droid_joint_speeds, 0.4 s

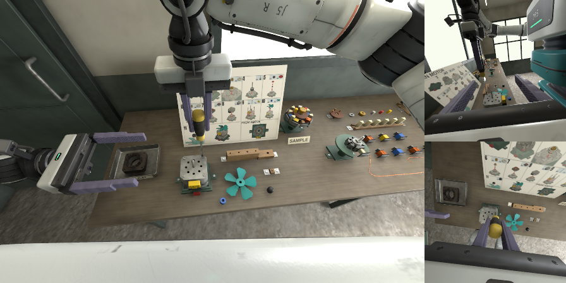R joints 99 8 -82 90 -81 99 -102, 408 28 1060, 0 0 -100, 9 -100 0, 29. L joints 53 89 -86 116 0 57 -123, 328 177 1038, 9 -99 -6, -100 -9 0, 113. Torso joints 394. Base. Head -1 54. Camera 143 -1 1353, 59 -1 -81, -2 -100 0

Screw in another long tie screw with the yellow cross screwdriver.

[-0.03, 0.00, -0.01, 0.00, -0.03, -0.01, -0.10, 1.00, 0.00, 0.00, 0.00, -0.01, 0.00, 0.00, 0.00, 0.12, 0.000, 0.000, 0.000, 0.000, 0.00, 0.00]
